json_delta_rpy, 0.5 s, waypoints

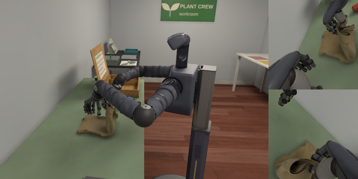R 497 148 990, -3 -1 -100, 89 46 -3, 1, tips 16 41 123, 19 58 126, 3 56 126, -13 49 122, -28 50 109. L 457 356 1042, 0 0 -100, -87 49 0, 51, tips 15 -14 125, 21 -80 126, 4 -80 125, -12 -81 122, -28 -83 110. Base. Camera -160 1314 1588, 35 -88 -33, -93 -37 2

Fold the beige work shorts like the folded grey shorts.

{"right": {"position": {"x": 8.2, "y": -29.3, "z": -0.1}, "rotation": {"roll": 0.0, "pitch": 0.0, "yaw": -3.1}, "grip": 0.00, "thumb": {"thumb_x": 2.4, "thumb_y": 21.3, "thumb_z": -9.3}, "index": {"index_x": 0.1, "index_y": -17.4, "index_z": -6.9}, "middle": {"middle_x": 0.9, "middle_y": -7.8, "middle_z": -4.1}, "ring": {"ring_x": 0.0, "ring_y": 0.4, "ring_z": -0.1}, "little": {"little_x": 0.1, "little_y": 0.0, "little_z": 0.0}}, "left": {"position": {"x": 19.9, "y": -26.4, "z": 0.0}, "rotation": {"roll": 0.0, "pitch": 0.1, "yaw": -3.1}, "grip": 0.54, "thumb": {"thumb_x": 0.2, "thumb_y": -0.1, "thumb_z": 0.0}, "index": {"index_x": 0.0, "index_y": 0.4, "index_z": 0.0}, "middle": {"middle_x": 0.0, "middle_y": -0.1, "middle_z": 0.0}, "ring": {"ring_x": 0.0, "ring_y": -0.2, "ring_z": 0.0}, "little": {"little_x": 0.1, "little_y": 0.0, "little_z": 0.0}}, "base": {"forward": 0.0, "left": 0.0, "turn_left": 3.8}}
